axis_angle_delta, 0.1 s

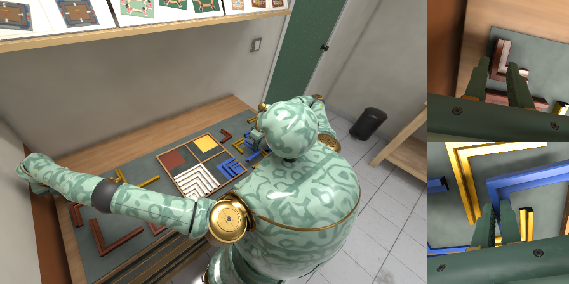R 351 -208 74, 0 0 -100, -12 99 0, 9. L 613 611 57, 22 1 -98, 1 -100 -1, 24. Base. Camera -29 414 773, 53 -46 -71, -60 -80 7

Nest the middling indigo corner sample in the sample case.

right position: 0.1 2.5 0.6; rotation: 0.00 0.01 1.00 18.6; gripper: 0.0
left position: 0.0 0.0 0.0
